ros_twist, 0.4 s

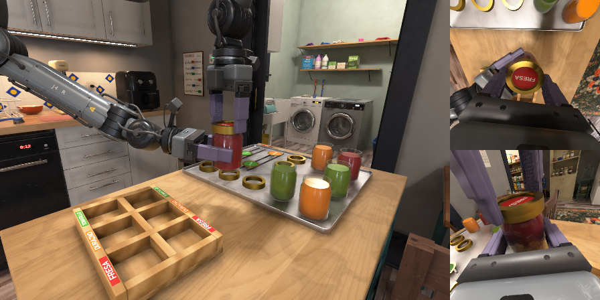R 383 164 172, 66 74 -10, 74 -67 0, 71. L 379 160 232, 0 0 -100, 99 13 0, 72. Base. Camera 809 -109 330, -81 50 -30, 52 86 1

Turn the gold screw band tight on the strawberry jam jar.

right_twist: {linear: {x: 0.000, y: 0.000, z: 0.000}, angular: {x: 0.00, y: 0.00, z: 0.00}}
right_gripper: {position: 0.060}
left_twist: {linear: {x: -0.002, y: 0.001, z: -0.001}, angular: {x: 0.00, y: -0.03, z: -2.03}}
left_gripper: {position: 0.060}
cmd_vel: {linear: {x: 0.000, y: 0.000}, angular: {z: 0.000}}
